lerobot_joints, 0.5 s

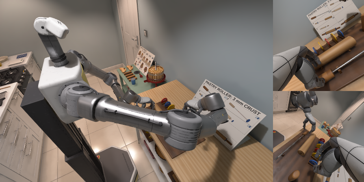R joints 70 64 -96 70 -35 56 84, 641 -295 1063, 0 0 -100, 0 100 0, 22, tips 15 32 134, 26 70 135, 7 70 135, -11 44 71. L joints 35 24 -81 111 -7 -88 93, 500 -16 933, 12 -6 -99, -99 0 -12, 44, tips 14 -21 134, 25 -81 136, 6 -81 135, -11 -82 131. Torso joints 907. Base. Camera 165 -694 1752, 27 73 -63, 90 -42 -10
{"right_j1.pos": 70.2, "right_j2.pos": 63.8, "right_j3.pos": -95.6, "right_j4.pos": 69.8, "right_j5.pos": -35.2, "right_j6.pos": 56.4, "right_j7.pos": 83.7, "right_grip.pos": 21, "right_thumb_x.pos": 15.5, "right_thumb_y.pos": 31.9, "right_thumb_z.pos": 134.0, "right_index_x.pos": 25.6, "right_index_y.pos": 69.7, "right_index_z.pos": 135.1, "right_middle_x.pos": 6.6, "right_middle_y.pos": 69.6, "right_middle_z.pos": 135.4, "right_ring_x.pos": -10.8, "right_ring_y.pos": 43.5, "right_ring_z.pos": 71.4, "left_j1.pos": 34.5, "left_j2.pos": 24.1, "left_j3.pos": -80.7, "left_j4.pos": 111.4, "left_j5.pos": -7.3, "left_j6.pos": -88.0, "left_j7.pos": 93.1, "left_grip.pos": 43, "left_thumb_x.pos": 13.7, "left_thumb_y.pos": -20.9, "left_thumb_z.pos": 133.8, "left_index_x.pos": 24.8, "left_index_y.pos": -81.5, "left_index_z.pos": 135.6, "left_middle_x.pos": 6.3, "left_middle_y.pos": -81.4, "left_middle_z.pos": 135.1, "left_ring_x.pos": -11.2, "left_ring_y.pos": -81.8, "left_ring_z.pos": 131.3, "t1.pos": 907.5, "forward.pos": 0.0, "left.pos": 0.0, "turn_left.pos": 0.0}

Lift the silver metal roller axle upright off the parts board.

{"right_j1.pos": 70.2, "right_j2.pos": 63.8, "right_j3.pos": -95.6, "right_j4.pos": 69.8, "right_j5.pos": -35.2, "right_j6.pos": 56.4, "right_j7.pos": 83.7, "right_grip.pos": 21, "right_thumb_x.pos": 15.3, "right_thumb_y.pos": 31.7, "right_thumb_z.pos": 134.0, "right_index_x.pos": 25.6, "right_index_y.pos": 69.9, "right_index_z.pos": 135.1, "right_middle_x.pos": 6.3, "right_middle_y.pos": 69.9, "right_middle_z.pos": 135.0, "right_ring_x.pos": -10.8, "right_ring_y.pos": 43.6, "right_ring_z.pos": 71.9, "left_j1.pos": 32.9, "left_j2.pos": 23.0, "left_j3.pos": -81.7, "left_j4.pos": 106.7, "left_j5.pos": -9.5, "left_j6.pos": -84.2, "left_j7.pos": 94.2, "left_grip.pos": 43, "left_thumb_x.pos": 13.4, "left_thumb_y.pos": -20.8, "left_thumb_z.pos": 133.8, "left_index_x.pos": 24.7, "left_index_y.pos": -81.6, "left_index_z.pos": 135.6, "left_middle_x.pos": 6.3, "left_middle_y.pos": -81.9, "left_middle_z.pos": 135.1, "left_ring_x.pos": -11.2, "left_ring_y.pos": -82.2, "left_ring_z.pos": 131.3, "t1.pos": 907.5, "forward.pos": 0.1, "left.pos": 0.0, "turn_left.pos": 0.0}
